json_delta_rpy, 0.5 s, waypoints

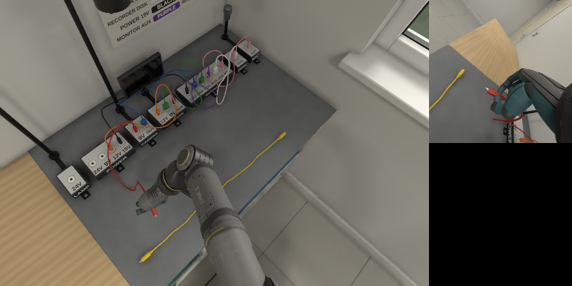R 498 -28 939, 15 9 -99, 24 96 12, 1, tips 15 28 91, 16 47 93, 5 38 53. Base. Camera 288 -8 1655, 29 -34 -90, -70 -71 5

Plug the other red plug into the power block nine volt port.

{"arm": {"position": {"x": 68.2, "y": 1.5, "z": 0.4}, "rotation": {"roll": -5.6, "pitch": -25.1, "yaw": -0.4}, "grip": 0.00, "thumb": {"thumb_x": 3.0, "thumb_y": 23.1, "thumb_z": -16.0}, "index": {"index_x": 5.0, "index_y": -22.1, "index_z": -19.0}, "middle": {"middle_x": 0.0, "middle_y": 0.0, "middle_z": -0.1}}}
